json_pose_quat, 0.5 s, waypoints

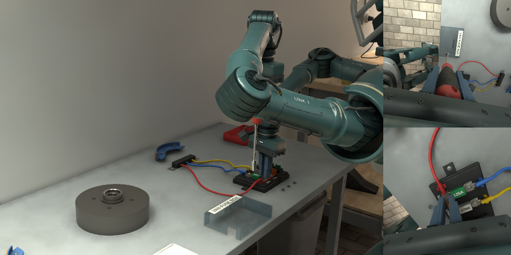R 375 40 46, 0 0 -100, 98 -21 0, 9. L 291 244 311, 0 0 -100, 99 -12 0, 34. Base. Camera -339 1278 652, 60 -74 -31, -77 -64 2
{"right": {"position": [0.375, 0.040, 0.046], "rotation": [0.001, -0.778, -0.629, 0.001], "gripper": 0.009}, "left": {"position": [0.291, 0.244, 0.311], "rotation": [0.002, -0.750, -0.662, -0.001], "gripper": 0.034}, "base": [0.000, 0.000, 0.000]}

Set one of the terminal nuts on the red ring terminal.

{"right": {"position": [0.375, 0.040, 0.048], "gripper": 0.024}, "left": {"position": [0.291, 0.245, 0.312], "rotation": [0.003, -0.752, -0.660, -0.002], "gripper": 0.000}}
